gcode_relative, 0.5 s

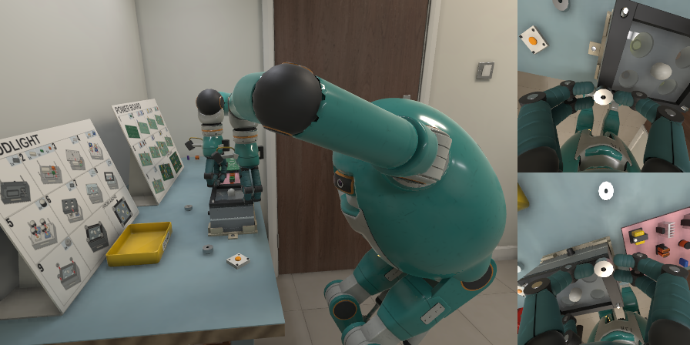R 512 -59 88, 0 0 -100, -24 -97 0, 24, tips 0 -21 129, 12 20 131, -12 20 130. L 421 70 89, -1 0 -100, 18 -98 0, 25, tips 0 21 129, 12 -20 130, -12 -20 131. Base. Camera 437 776 365, -6 -96 -28, -100 7 -3

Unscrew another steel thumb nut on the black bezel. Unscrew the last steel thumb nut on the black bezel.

T1 G91 G1 X-0.1 Y-0.3 Z0.9 A0.5 B0.3 C-63.0 S24.1
T2 G91 G1 X-0.6 Y-0.2 Z-0.2 A0.3 B-0.3 C-61.9 S24.5
